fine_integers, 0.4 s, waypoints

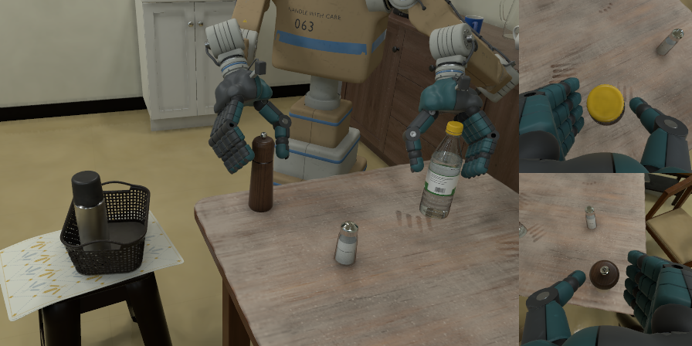R 765 124 892, 40 55 -74, 83 -56 3, 76, tips 0 -52 180, 43 50 184, 14 50 184, -14 50 184, -43 50 184. L 593 482 884, 54 21 -82, 35 -94 -2, 92, tips 0 60 181, 43 -57 184, 14 -57 184, -14 -57 184, -43 -57 184. Camera 1611 525 1369, -79 -37 -49, -45 89 4
76475,12388,89240,-23481,-12577,-9366,7649,0,-5199,18036,4273,5029,18385,1424,5029,18385,-1425,5029,18385,-4273,5029,18385,59292,48169,88441,-28398,-4992,-9008,9152,0,6003,18059,4273,-5729,18354,1424,-5729,18354,-1424,-5729,18354,-4273,-5729,18354

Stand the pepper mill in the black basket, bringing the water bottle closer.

76479,12389,89251,-23488,-12582,-9361,7446,0,-4932,18038,4273,4707,18384,1424,4707,18384,-1424,4707,18384,-4273,4707,18384,59336,48021,88392,-28397,-4996,-9012,8996,0,5788,18057,4273,-5423,18359,1424,-5423,18359,-1424,-5423,18359,-4273,-5423,18359
